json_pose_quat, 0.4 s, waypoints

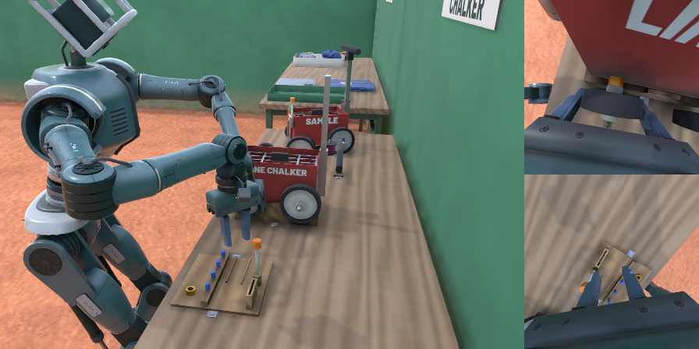R 426 -330 942, 6 -6 -100, -87 -50 -2, 38. L 469 90 809, 11 47 -87, 97 -25 -1, 89. Base. Camera 419 -1205 1459, 7 92 -38, 100 -7 0
{"right": {"position": [0.426, -0.330, 0.942], "rotation": [0.012, 0.865, -0.501, 0.041], "gripper": 0.038}, "left": {"position": [0.469, 0.090, 0.809], "rotation": [0.157, -0.767, -0.591, -0.195], "gripper": 0.089}, "base": [0.000, 0.000, 0.000]}

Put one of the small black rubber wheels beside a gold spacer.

{"right": {"position": [0.426, -0.329, 0.942]}, "left": {"position": [0.470, 0.090, 0.810], "rotation": [0.154, -0.763, -0.594, -0.201], "gripper": 0.103}}
